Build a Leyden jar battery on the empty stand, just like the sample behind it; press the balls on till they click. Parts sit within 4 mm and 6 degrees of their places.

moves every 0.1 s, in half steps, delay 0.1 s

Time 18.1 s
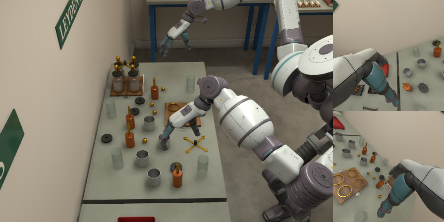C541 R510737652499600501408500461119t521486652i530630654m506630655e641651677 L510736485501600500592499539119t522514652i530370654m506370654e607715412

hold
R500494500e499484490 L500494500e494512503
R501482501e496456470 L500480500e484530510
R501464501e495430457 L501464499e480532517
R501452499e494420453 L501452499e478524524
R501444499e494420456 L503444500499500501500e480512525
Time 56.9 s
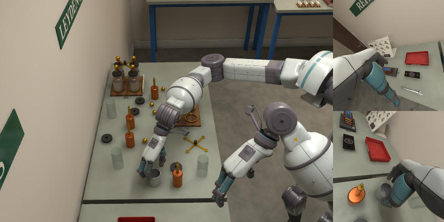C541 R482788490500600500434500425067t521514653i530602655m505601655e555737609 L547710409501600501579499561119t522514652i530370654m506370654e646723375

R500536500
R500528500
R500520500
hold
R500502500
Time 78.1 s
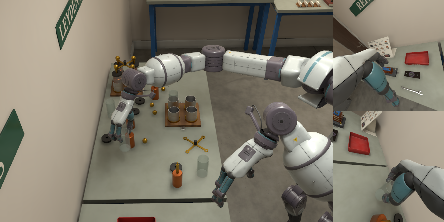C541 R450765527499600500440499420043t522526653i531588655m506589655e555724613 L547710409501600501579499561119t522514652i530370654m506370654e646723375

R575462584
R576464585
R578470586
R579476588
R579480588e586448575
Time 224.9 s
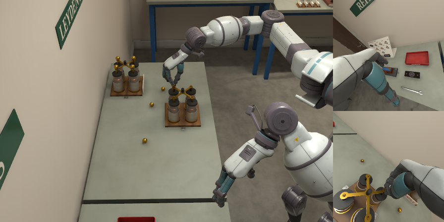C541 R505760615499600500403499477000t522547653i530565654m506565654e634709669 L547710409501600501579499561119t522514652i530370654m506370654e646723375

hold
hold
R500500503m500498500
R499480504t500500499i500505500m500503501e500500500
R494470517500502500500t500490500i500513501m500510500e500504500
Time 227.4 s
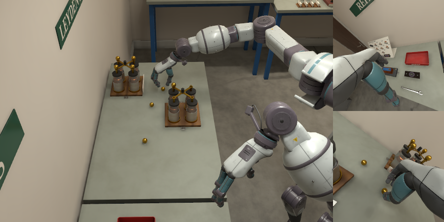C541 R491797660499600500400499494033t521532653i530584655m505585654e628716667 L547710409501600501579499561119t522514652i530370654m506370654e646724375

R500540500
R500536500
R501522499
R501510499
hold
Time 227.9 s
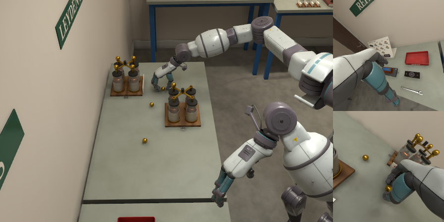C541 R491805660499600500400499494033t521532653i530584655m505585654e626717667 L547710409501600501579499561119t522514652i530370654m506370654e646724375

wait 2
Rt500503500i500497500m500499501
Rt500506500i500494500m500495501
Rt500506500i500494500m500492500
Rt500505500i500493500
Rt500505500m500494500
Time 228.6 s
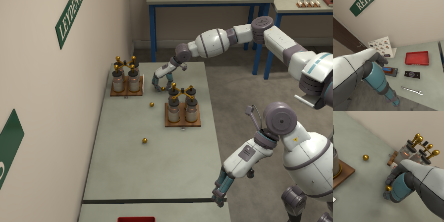C541 R491805660499600500400499494023t521536653i530579655m505580655e626717667 L547710409501600501579499561119t522514652i530370654m506370654e646724375

Rt500502499i500498499m500499500
R500498500t501505498i500496498m500499499
R500492500t501509497i499494497m501499498
R503476497
R507458493500502500500t501509498i499494498m500498499e518494505
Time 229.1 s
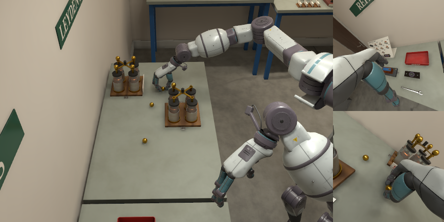C541 R491804660499600500400499494018t521538653i530576654m506576654e626716667 L547710409501600501579499561119t522514652i530370654m506370654e646724375

R520438478500508500500t501509498e530486508
R532424461500514500500t501510497i500493498m500497499e542474509
R543422447500518500500t502511497i500492498e551468509
R549424442499520499500t502513497i500491498m500496499e549470508
R551430437500520497500e545478507
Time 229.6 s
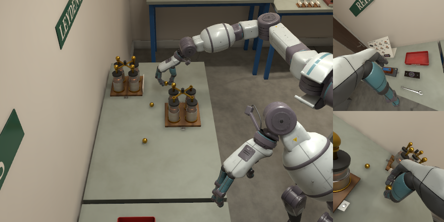C541 R497789653499600500400499503017t521539653i530576654m506576654e635712669 L547711409501600501579499561119t522514652i530370654m506370654e646724375

R551434435500520497500
R552436433499522499500
R555438433499522499500e532482502
R556442432499522499500e527490502
R558444430500522497500e517490500
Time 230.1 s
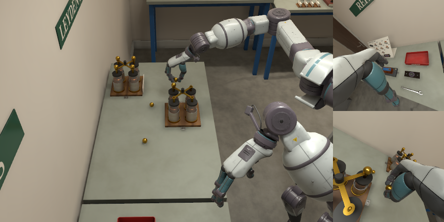C541 R511772637499600500402499522016t521539653i530576655m505576654e645706670 L547711409501600501579499561119t522514652i530370654m506370654e645724375

R557448429500522497500e511488500
R557454429500522497500e501490499
R551464437500520497500e496490499
R541476450500516497500e494490500
R525496468500510497500e492496500
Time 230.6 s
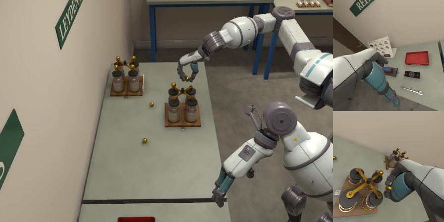C541 R525759620499600501409499540016t521539653i530576655m505576654e649704670 L547710409501600501579499561119t522514652i530370654m506370654e646723375

R512510483499506499500
R503514494
R500510500
R500506500
R500504500
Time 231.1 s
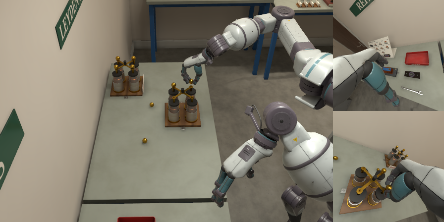C541 R529760615499600500411499545016t521539653i530576655m505576654e648703670 L547711409501600501579499561119t522514652i530370654m506370654e646724375

hold
hold
hold
R500506500
R499510499
R500512497
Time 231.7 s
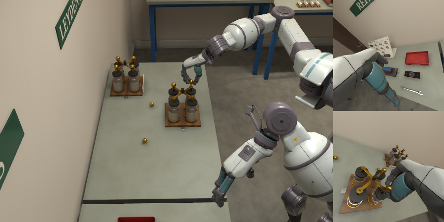C541 R529761615499600500411499545016t521539653i530576655m505576654e648703670 L547710409501600501579499561119t522514652i530370654m506370654e646724375

R499512499
R500510500
R500510500
R500508500
R500506500
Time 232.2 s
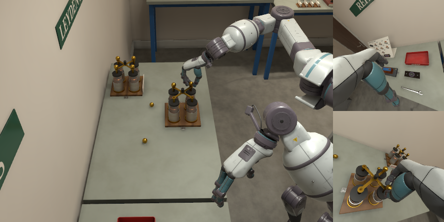C541 R528764615499600500411499545016t521539653i530576655m505576654e647703670 L547710409501600501579499561119t522514652i530370654m506370654e646724375

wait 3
R500502500t500506498i500496498m500498499
Rt500499500i500499500m500499500
Ri500501500m500501500
hold
Rt500499500i500501500m500502500
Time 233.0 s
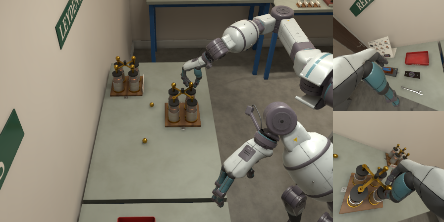C541 R528764615499600500411499545019t521538653i530577655m505577654e647703670 L547710409501600501579499561119t522514652i530370654m506370654e646724375

Ri500501500m500502500
Rt500496500i500505500m500505500
Rm500504500
Rt500498500
hold
R500494500m501500500
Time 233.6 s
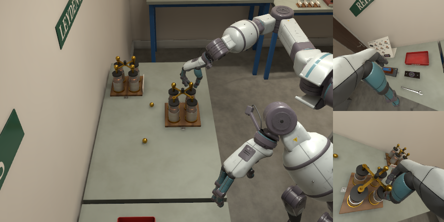C541 R528764615499600500411499545028t521534653i530582655m505582654e647703670 L547710409501600501579499561119t522514652i530370654m506370654e646724375

R500486500
R500476500t500504500i500496500m501497500e500504500
R499470501t500505500i500495500m500496500
R496472501i500495500m500496500
Rt500504500i500494500m500496500
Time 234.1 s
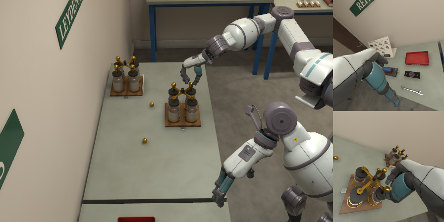C541 R528759615499600500411499545021t521538653i530579655m506579654e647704670 L547710409501600501579499561119t522514652i530370654m506370654e646724375

R500496500t500504500i500495500m500496500
Ri500494500m500496500
Rt500504500i500494500m500496500
R500502500t500504500i500494500m500496500
R500504500t500504500i500494499m500496500
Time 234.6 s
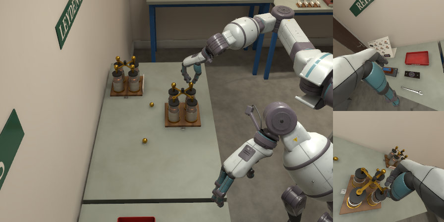C541 R528758615499600500411499545008t521543653i530570655m506573654e647703670 L547710409501600501579499561119t522514652i530370654m506370654e646724375

R500508500t500504500i500495499m500496500
R500512500t500504500m500495500
R500516500t500504500m500495500
R500518500t500500499i500501500m500501500
R500522500t501506498i499498499m500500499
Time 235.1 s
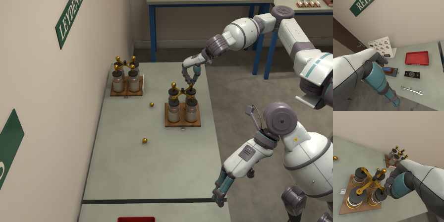C541 R528760615499600500411499545000t521547654i530565654m506567654e647703670 L547710409501600501579499561119t522514652i530370654m506370654e646724375

R500524500
R499522501t500505499i499495499m500497499
Rt500505499i500496499
R499522501
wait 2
R499496501t500502499i500498499m500499499e500504500
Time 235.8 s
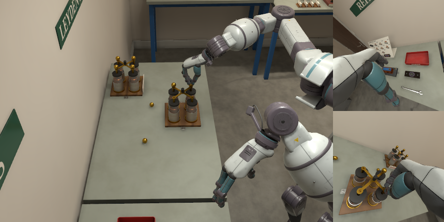C541 R528760615499600500411499545000t522548653i530566655m505569654e647703670 L547710409501600501579499561119t522514652i530370654m506370654e646724375

R496472499t500499500i500499500m500499500e493502498
R482454484500498500500i500501500m500501500e472504497
R465448464500494500500t500495500i500507500m500504500
R446468441500490500500t500492500i500510500m500508500
R428496425501488499500t500489500i500512500m500510500e396504484
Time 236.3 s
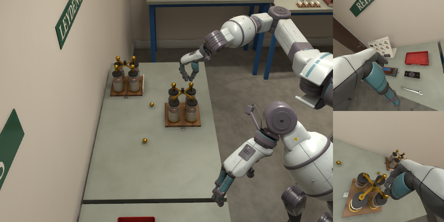C541 R524752611499600500410499543004t522546653i530569654m505571654e642703669 L547710409501600500579499561119t522514652i530370654m506370654e645723375

R421518418501486499500t500488501i500512501m500511501e384510475
R421530418500486500500t500490500i500510500m500510500e393510472
R424536421499488501500t500494500m501505500e397514468
R428540422499488501500t500497500
R428542422500488503500
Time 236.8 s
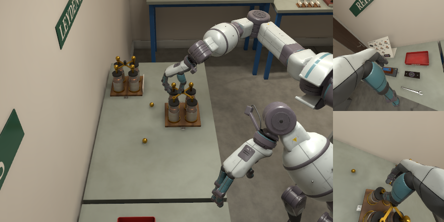C541 R504757590500600500405500532032t521532653i530584654m506585654e615706663 L547710409501600500579499561119t522514652i530370654m506370654e645724375

R428550425501488501500
R428554425500488503500
R429558426500488503500
R432560429499488501500
R433562431499488501500
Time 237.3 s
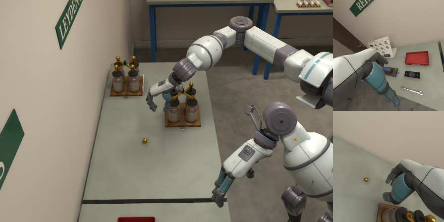C541 R486771570500600501402500522034t521531653i530585654m506585654e592709652 L547711409501600500579499561119t522514652i530370654m506370654e646723375

R436568434500488503500
R440576438500490503500
R449578449500492503500
R460574461500494503500
R476560478500496503500
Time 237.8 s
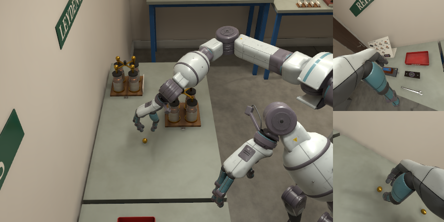C541 R471789555500600501401500513034t521531653i530585654m506585654e574715638 L547711409501600500579499561119t522514652i530370654m506370654e646723375

R490540490
R500520500
R501506501
hold
hold
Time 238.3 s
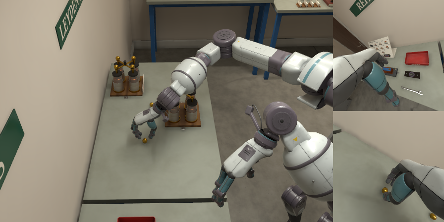C541 R469796553499600501401499512034t521531653i530585654m506585654e570718634 L547710409501600501579499561119t522514652i530370654m506370654e646723375

R499518501
R496536501
R497542500
R499534501
R499520501
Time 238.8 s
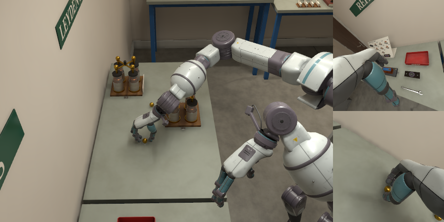C541 R468802553500600501401499512034t521531653i530585654m506585654e570719633 L547711409501600501579499561119t522514652i530370654m506370654e646723375

R501510501
hold
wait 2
Rt500502500i499499500m500499500
Rt500506500i499495500m500496500
Rt500509500i500492500m500492500
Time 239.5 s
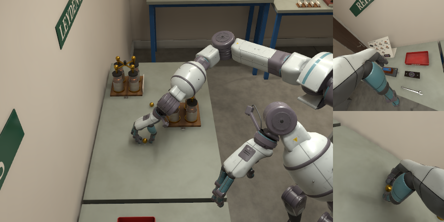C541 R468804553499600501401499512033t521531653i530584654m506584654e569720633 L547710409501600501579499561119t522514652i530370654m506370654e646723375

Rt500504500i500495500m500494500
Rt500504500i500495500m500496500
Rt500499500i500499500m500501500
Rt500505499i500496499m500499500
Rt501510497i500494498m500498499
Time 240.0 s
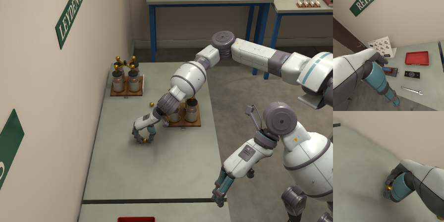C541 R468804553499600501401499512021t521537653i530578655m506578654e569720633 L547710409501600501579499561119t522514652i530370654m506370654e646723375

R500498500t501512497i500493498m500497499
R500492500t501508498i500495498
R503472503t501508498i500494498m500497499
R508452509
R524428525t501509498
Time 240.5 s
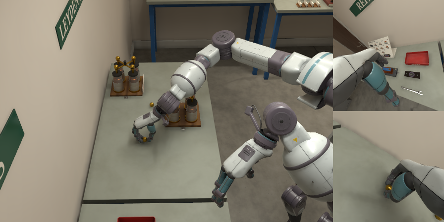C541 R468801553499600501401499512018t521539653i530577654m506577654e570719634 L547711409501600501579499561119t522514652i530370654m506370654e646723375

R539416540t501511497i499493498m500497499
R550410555t501512497i499492498m500496499e561468555
R555416560t501512497i499491498e570474558 Le497500500
R561422563e575478558
R561426563t501513496
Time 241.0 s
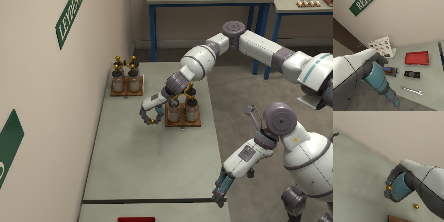C541 R480780565498600501401498512017t521539653i530577655m506577654e582713645 L547710409501600501579499561119t522514652i530370654m506370654e645724375

R564430566
R565434568
R565434571
R565440571e590484541
R560452565e583490534
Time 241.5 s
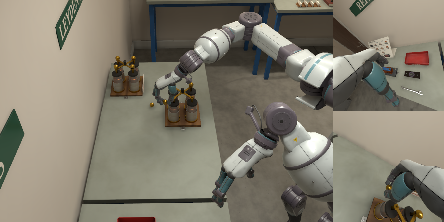C541 R496763582498600500401498512017t521540653i530577655m506577654e604706658 L547711409501600501579499561119t522514652i530370654m506370654e646723375

R551468553e574492528
R533490535
R517506517
R504514504
R500512503
